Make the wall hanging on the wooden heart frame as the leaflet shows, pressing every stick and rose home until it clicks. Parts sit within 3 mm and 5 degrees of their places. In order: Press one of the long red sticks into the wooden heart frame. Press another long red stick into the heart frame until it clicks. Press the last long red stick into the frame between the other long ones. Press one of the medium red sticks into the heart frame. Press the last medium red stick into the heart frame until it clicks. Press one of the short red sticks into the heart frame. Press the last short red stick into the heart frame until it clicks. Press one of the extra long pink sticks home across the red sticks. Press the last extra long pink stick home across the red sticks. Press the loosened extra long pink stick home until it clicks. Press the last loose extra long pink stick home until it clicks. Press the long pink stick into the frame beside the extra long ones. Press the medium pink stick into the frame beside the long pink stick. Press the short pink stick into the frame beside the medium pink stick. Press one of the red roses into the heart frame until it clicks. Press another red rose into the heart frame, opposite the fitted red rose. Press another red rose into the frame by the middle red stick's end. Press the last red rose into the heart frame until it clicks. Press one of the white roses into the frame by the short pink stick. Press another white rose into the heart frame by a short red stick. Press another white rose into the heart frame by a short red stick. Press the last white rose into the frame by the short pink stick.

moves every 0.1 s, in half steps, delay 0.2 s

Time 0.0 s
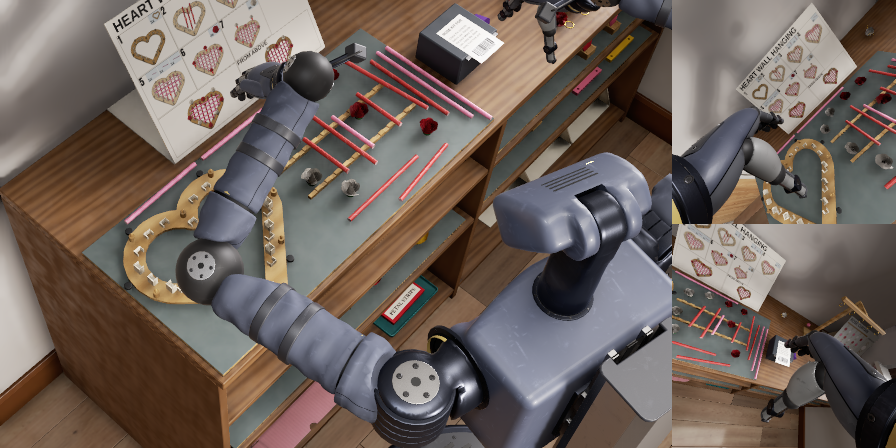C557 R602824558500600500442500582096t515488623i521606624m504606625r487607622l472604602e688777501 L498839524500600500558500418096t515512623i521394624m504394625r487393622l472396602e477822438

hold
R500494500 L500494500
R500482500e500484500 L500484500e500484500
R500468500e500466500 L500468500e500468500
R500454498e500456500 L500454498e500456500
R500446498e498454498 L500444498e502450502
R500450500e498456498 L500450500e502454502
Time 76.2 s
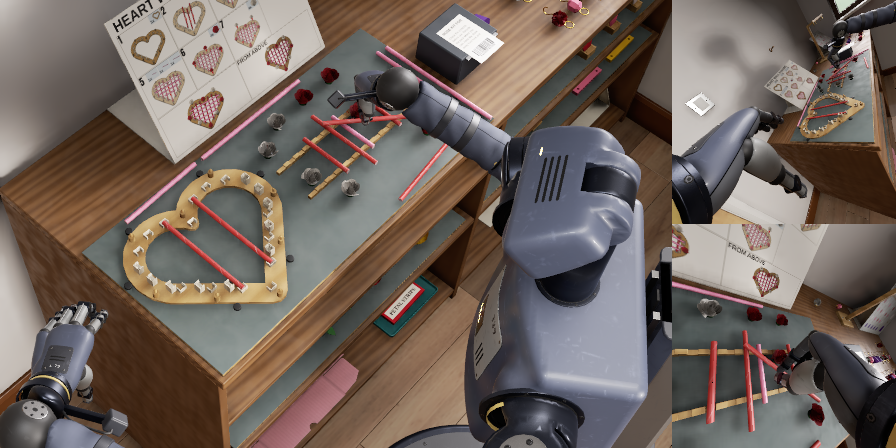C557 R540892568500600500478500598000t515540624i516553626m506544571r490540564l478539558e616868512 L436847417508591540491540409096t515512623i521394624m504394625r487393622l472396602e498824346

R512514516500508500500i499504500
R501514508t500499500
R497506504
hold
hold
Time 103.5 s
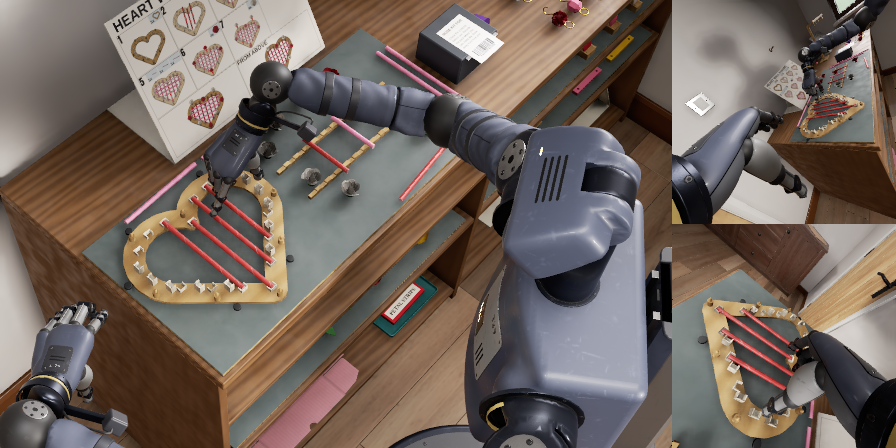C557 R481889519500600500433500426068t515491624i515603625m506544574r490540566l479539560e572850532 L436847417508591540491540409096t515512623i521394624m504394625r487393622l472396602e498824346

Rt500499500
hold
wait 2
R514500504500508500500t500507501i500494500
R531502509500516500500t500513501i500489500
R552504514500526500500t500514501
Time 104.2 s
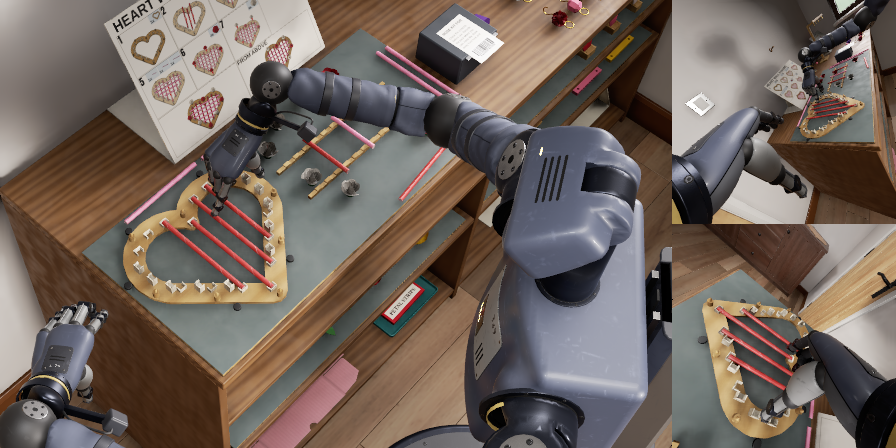C557 R481889519500600500433500426070t515488623i515601625m506544574r490540566l479539560e574850532 L436847417508591540491540409096t515512623i521394624m504394625r487393622l472396602e498824346

R566504519500532500500t500511501i500490491
R573504522500536500500i500488483
R575504522500538500500t500501497i501489483
R576504520500538500500t500505493i501491490
R576506520500538500500t500510486i501490498
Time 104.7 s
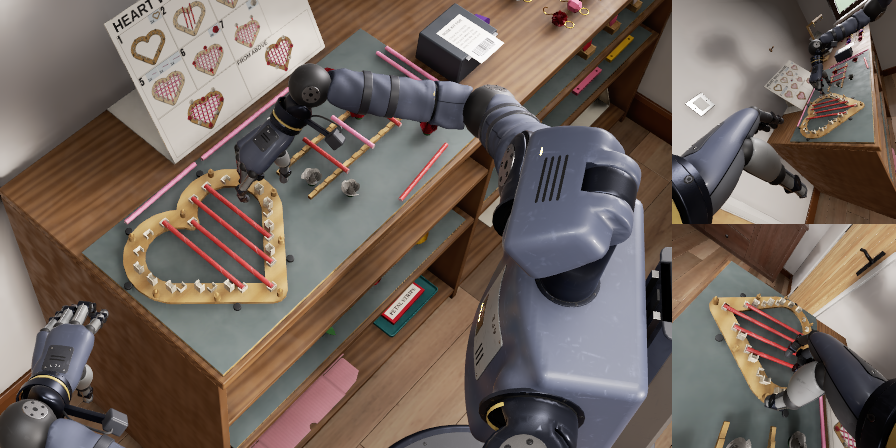C557 R495890523500600500417500444044t516504625i515582617m506544574r490540566l479539560e592848536 L436847417508591540491540409096t515512623i521394624m504394625r487393622l472396602e498824346

R576506520500538498500t500511484i501488500e590496482
R576506520500538498500t500510488i501490500
R576506520500538498500t501509494
R575506522500538498500t501510498
R575508522500538498500t501511499
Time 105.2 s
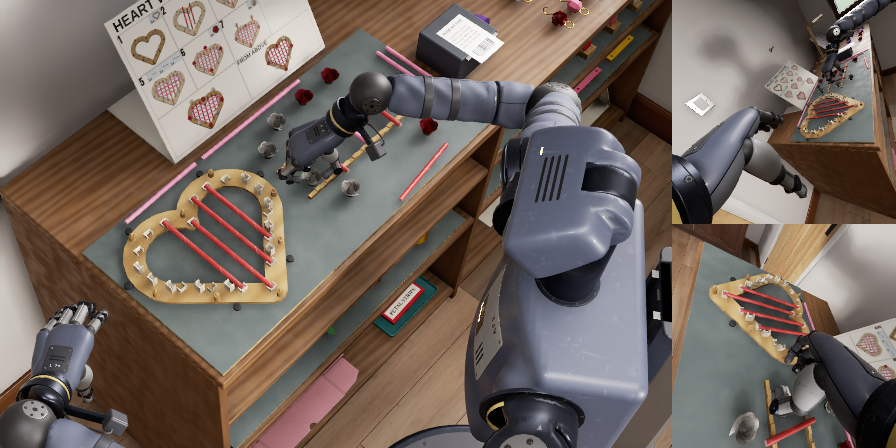C557 R515891529499600500403500477024t516516608i517566608m506544574r490540566l479539560e617845534 L436847417508591540491540409096t515512623i521394624m504394625r487393622l472396602e498824346

R577508522500538498500i500499500
R578506520500538498500t500499499i501497499r500500499
R578506520500538498500t501505497i502490495m500500498r500500497l500500498
R576506520500538500500t501502500i500499500m500500501r500500499l500499500
R575506522500540500500i499503501m500500501r500500501
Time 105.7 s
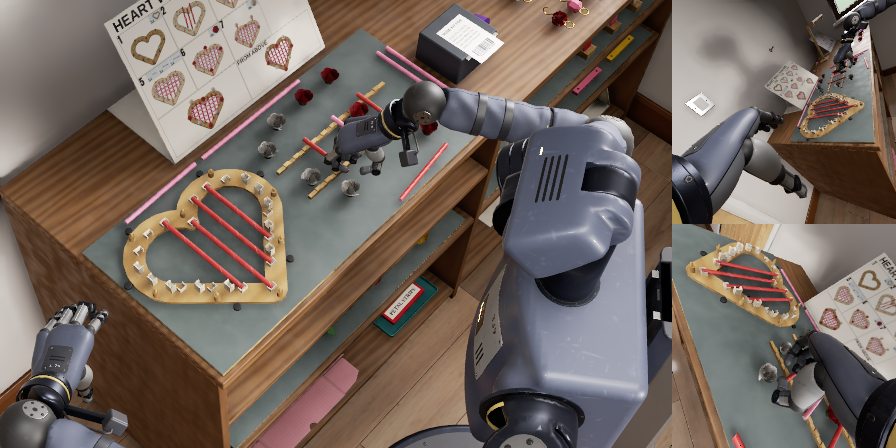C557 R538892535500600500401500516011t517527606i518562607m506544574r490540566l479539559e641849515 L436847417508591540491540409096t515512623i521394624m504394625r487393622l472396602e498824347

R575506522500540498500t500500501l500500501
R576508520500538498500t500500501r500500501
R580516519500532500500
R580524517500528500500e524518411
R551528512500516498500e502528434
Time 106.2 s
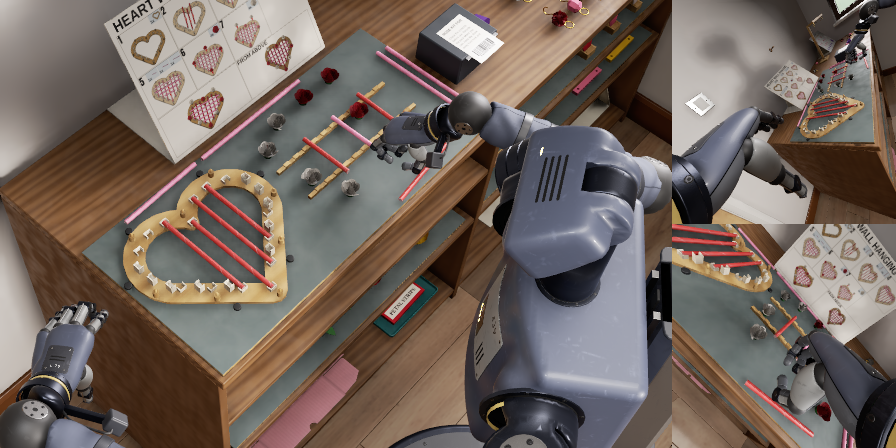C557 R558894541500600500413500550008t518531606i518563607m506544574r490540566l479539559e654850495 L436847417508591540491540409096t515512623i521394624m504394625r487393622l472396602e498824346

R511526506
R493518505
R495508503500500500500
hold
hold
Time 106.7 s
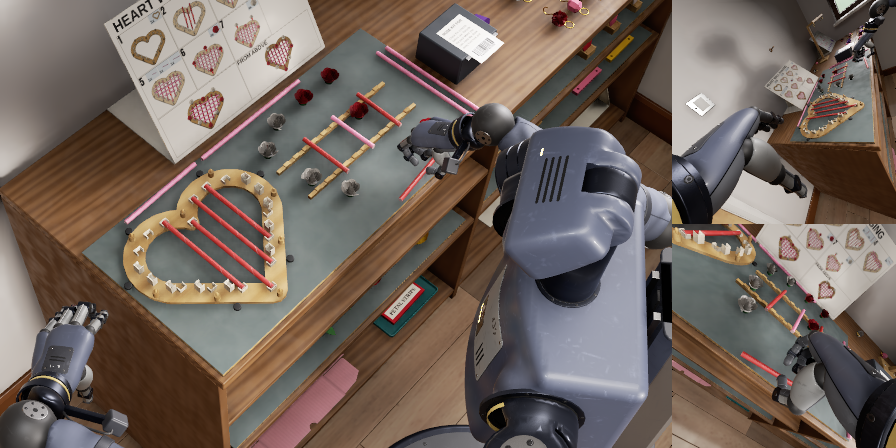C557 R566900543500600500418500558007t518531607i518563607m506544574r490540566l479539559e653855487 L436847417508591540491540409096t515512623i521394624m504394625r487393622l472396602e498824346

hold
hold
R500512502
R502522502
R502526502
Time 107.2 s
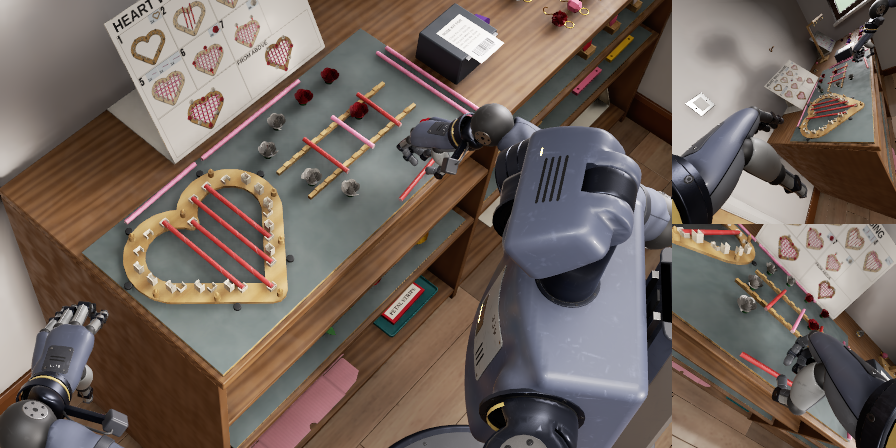C557 R566900543500600500418500558007t518531607i518563607m506544574r490540566l479539559e653855487 L436847417508591540491540409096t515512623i521394624m504394625r487393622l472396602e498824346

R502526500
R500522500
R500518500
hold
R500504500
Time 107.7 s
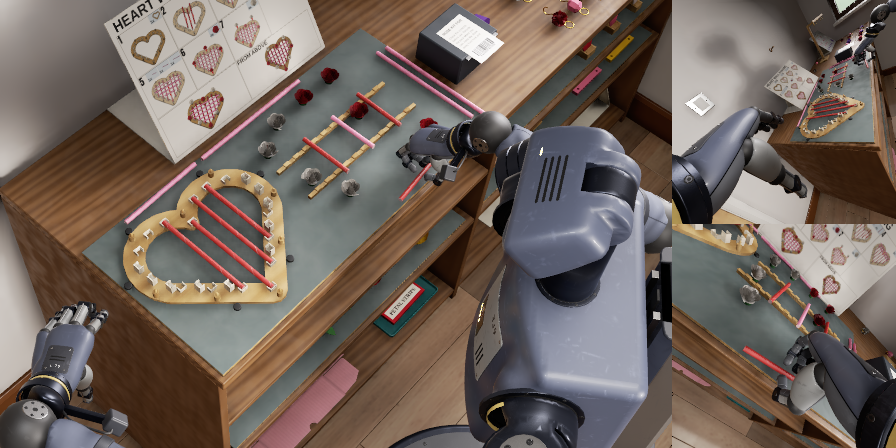C557 R566907544500600500418500558007t518531607i518563607m506544574r490540566l479539559e652856485 L436847417508591540491540409096t515512623i521394624m504394625r487393622l472396602e498824346

hold
Ri500500501
Rt499504500i500496501
Rt500505500
Ri501495500
Ri500495500
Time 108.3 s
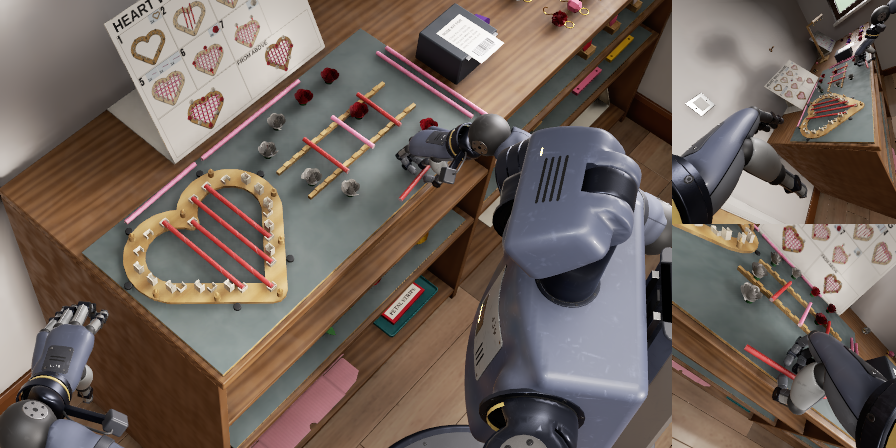C557 R566907544500600500418500558003t517534606i518561608m506543574r490540566l479539559e652857485 L436847417508591540491540409096t515512623i521394624m504394625r487393622l472396602e498824346

R502502500i501495500
Rt500501500i501496500
Rt500501498i500497498m500500499r500500499
Rt501511493i502490493m500500497r500500497l500500498
Rt503519487i504483488l501500497
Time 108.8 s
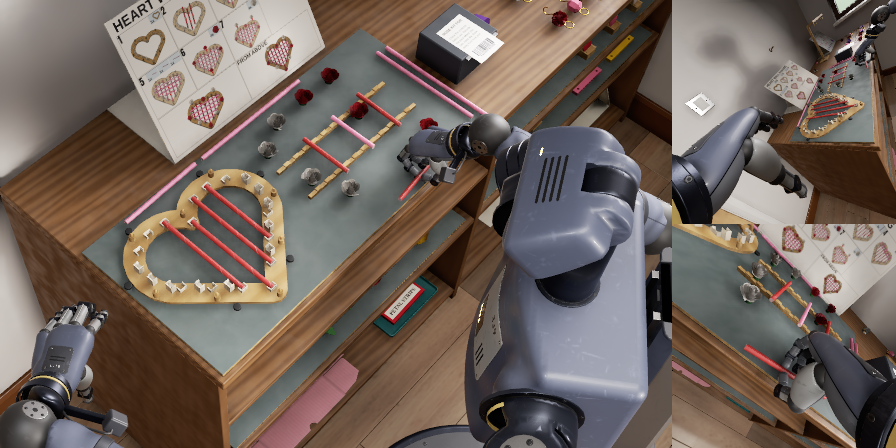C557 R566907544500600500418500558000t518536606i519556608m506543574r490540566l479539559e652857485 L436847417508591540491540409096t515512623i521394624m504394625r487393622l472396602e498824346

Rt503520487i504482488m500500497r500500497
R500498500t503520488i504480487m500500497r500500497l501501497
R500486500m500500497r500500497
R496470497m500500497r500500497l500500498
R481456491500494498500i505480485m500500497r500500497l500500498
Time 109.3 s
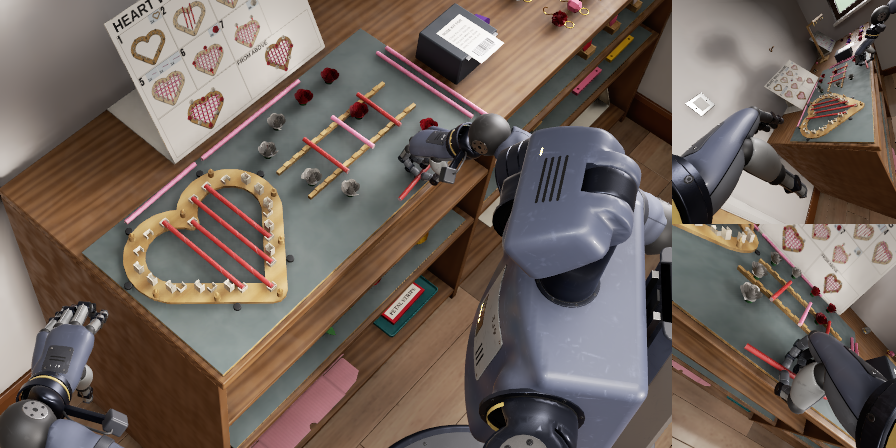C557 R566906544500600500418500558000t518538605i519555607m506544569r490540561l479540555e652856485 L436847417508591540491540409096t515512623i521394624m504394625r487393622l472396602e498824346

R464452482500488498500
R440464470500478498500m500500497r500501497l500501498
R421482461499468496500
R410494457499464496500
R410498455501464496500m500501498r500501499l500501499
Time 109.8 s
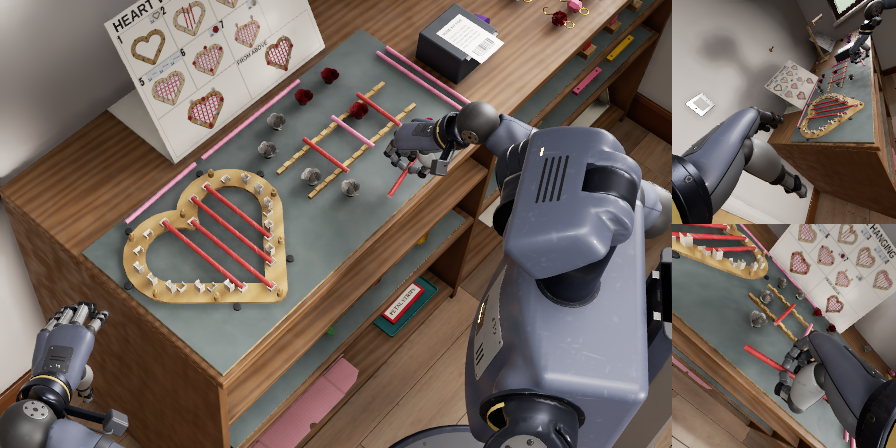C557 R554897538502600500410502544000t518538605i519555607m506544565r490541557l479541552e648856496 L436847417508591540491540409096t515512623i521394624m504394625r487393622l472396602e498824346

R410498453501464496500
R410498453501462496500
R410500455499462496500r499501499
R408500455499464496500
R408500455500464498500
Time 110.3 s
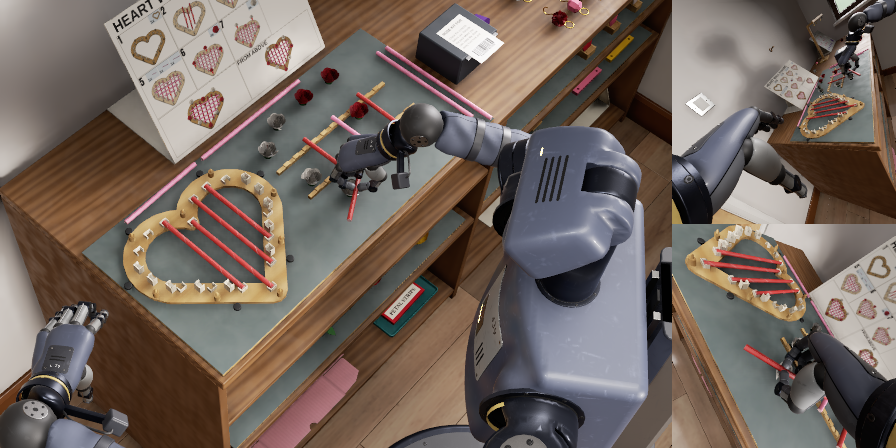C557 R530897526506600502401506512000t518538605i519555608m506545563r490542556l478541551e629858515 L436847417508591540491540409096t515512623i521394624m504394625r487393622l472396602e498824346

R410498455500464498500e401508539
R410498455500464498500e396508528
R410498453498464498500e392508517
R410500453499464496500e392508507
R408500453499462496500e389508495
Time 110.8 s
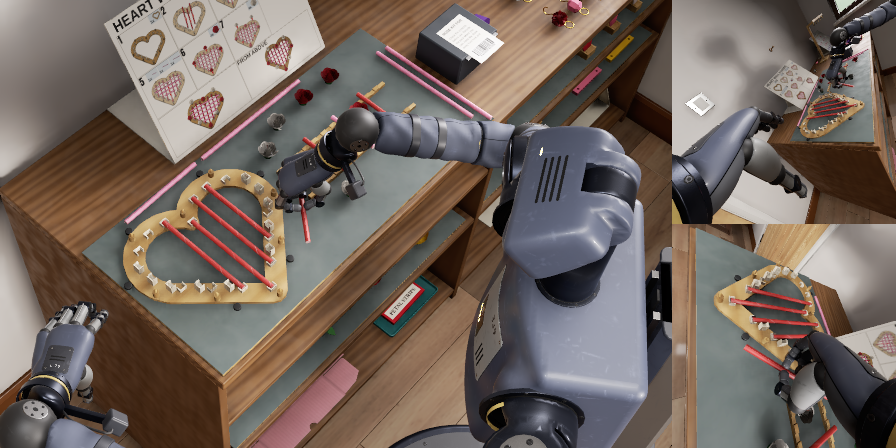C557 R506897514509599505403510478000t518538605i519555608m506545563r490542556l478542551e602860526 L436847417508591540491540409096t515512623i521394624m504394625r487393622l472396602e498824346

R408498453500462498500e389506484
R408498453500464498500
R410500453498464498500
R410500453498464498500
R412500454500464498500
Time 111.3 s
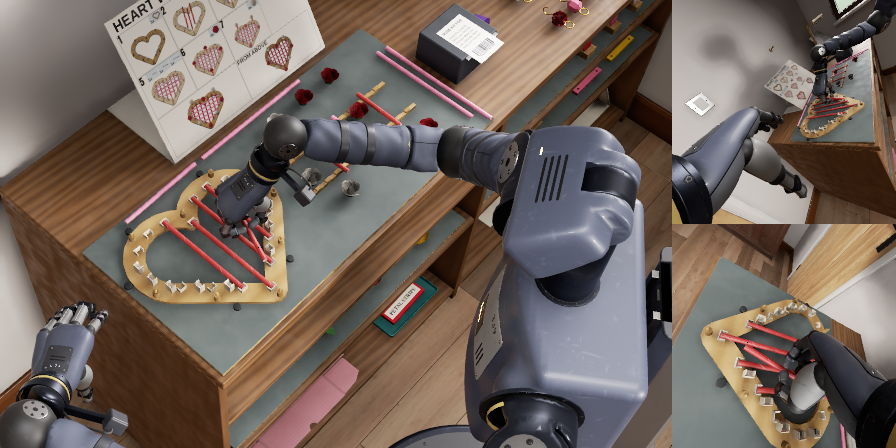C557 R481897502511599509417514447000t518538605i519555608m506545563r490542556l478542551e572861522 L436847417508591540491540409096t515512623i521394624m504394625r487393622l472396602e498824346

R416500456500466498500
R425504462500476498500
R438510468500486500500
R465516480500494500500t503519488i505480483r500501500
R489518494
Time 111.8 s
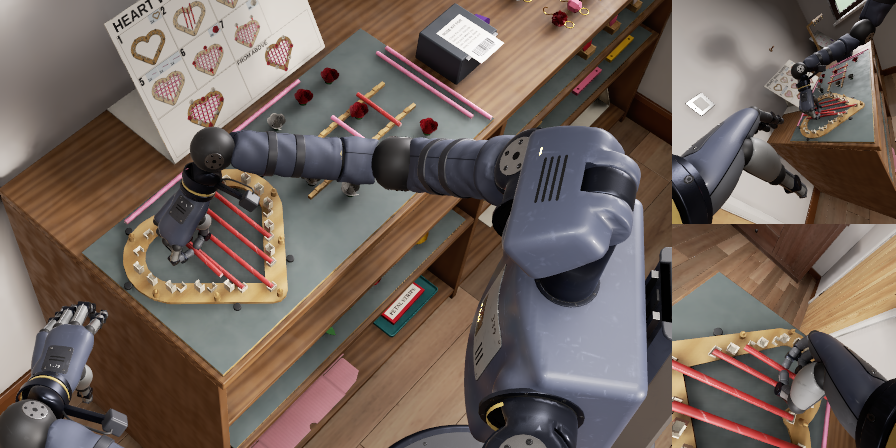C557 R462898492511599511433516428000t518538605i519555608m506545563r490542556l478542551e550856513 L436847417508591540491540409096t515512623i521394624m504394625r487393622l472396602e498824346

R500512502
R502506500500500502500
hold
hold
hold
